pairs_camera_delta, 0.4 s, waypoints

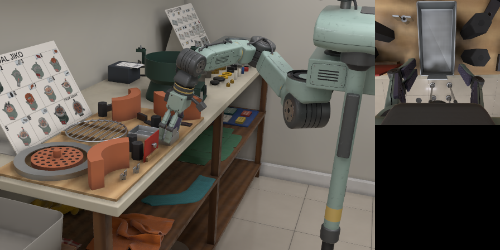R -55 24 1559, -27 86 42, 36 -31 88, 93. Base. Camera 606, 3 -94 -35

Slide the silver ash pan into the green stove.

position x=+0 y=+7 z=+3 rotation rx=+0.0 ry=-0.3 rz=-0.1
